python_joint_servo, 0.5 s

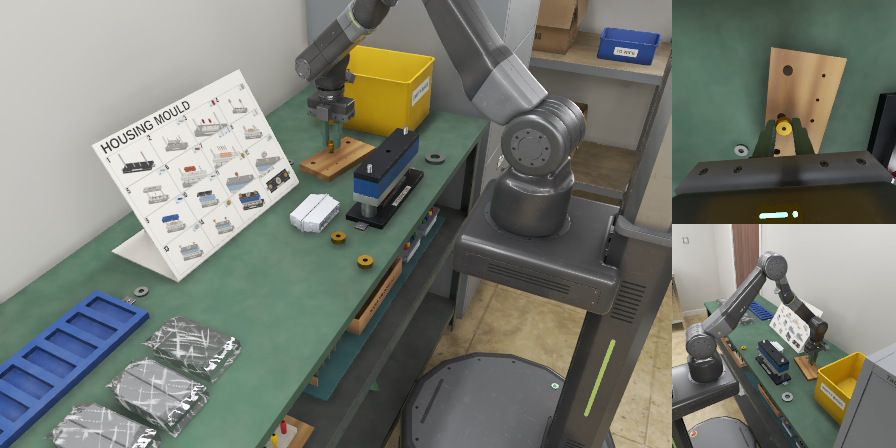R joints 10 53 79 1 47 -100, 589 -157 51, 0 1 -100, -100 0 0, 22. Torso joints 520. Base. Camera -60 1014 761, 39 -71 -59, -88 -47 -2
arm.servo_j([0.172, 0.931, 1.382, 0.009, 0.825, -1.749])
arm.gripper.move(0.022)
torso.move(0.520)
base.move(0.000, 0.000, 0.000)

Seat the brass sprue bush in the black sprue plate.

arm.servo_j([0.120, 0.708, 1.615, 0.009, 0.816, -1.697])
arm.gripper.move(0.000)
